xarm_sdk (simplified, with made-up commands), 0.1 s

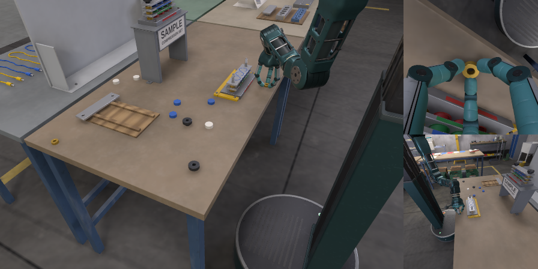R 300 -316 817, 0 -1 -100, -5 100 -1, 20, tips 0 -18 153, 16 9 154, -16 9 154. Base. Camera 62 763 1442, 35 -68 -65, -89 -45 -2
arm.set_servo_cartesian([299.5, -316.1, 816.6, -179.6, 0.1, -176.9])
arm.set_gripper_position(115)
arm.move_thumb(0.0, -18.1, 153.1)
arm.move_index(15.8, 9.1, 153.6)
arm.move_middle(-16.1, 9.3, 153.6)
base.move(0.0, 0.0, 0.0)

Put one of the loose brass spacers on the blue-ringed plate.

arm.set_servo_cartesian([300.5, -316.1, 815.5, -179.7, 0.1, -176.9])
arm.set_gripper_position(29)
arm.move_thumb(0.0, -14.1, 150.1)
arm.move_index(8.8, 5.1, 148.6)
arm.move_middle(-9.1, 5.3, 148.6)
